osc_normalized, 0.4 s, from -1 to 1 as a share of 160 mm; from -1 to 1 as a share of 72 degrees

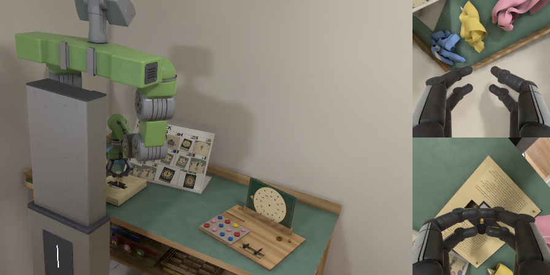R 348 155 883, -14 -15 -98, -72 69 0, 0, tips 18 -9 128, 18 3 127, -18 15 131, -18 -14 131. L 422 499 1106, 30 7 -95, -78 59 -20, 30, tips 18 23 147, 18 -23 147, -18 -23 147, -18 23 147. Base. Camera -1028 -926 1816, 84 40 -37, 46 -88 9

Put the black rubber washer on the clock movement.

[0.003, 0.001, -0.099, 0.000, 0.000, 0.000, 1.00, 0.000, 0.000, 0.000, 0.000, 0.000, 0.000, 0.000, 0.000, 0.000, 0.000, 0.000, 0.000, 0.000, 0.000, 0.000, 0.000, 0.000, 0.000, 0.53, 0.000, 0.000, 0.000, 0.000, 0.000, 0.000, 0.000, 0.000, 0.000, 0.000, 0.000, 0.000, 0.000, 0.000, 0.000]
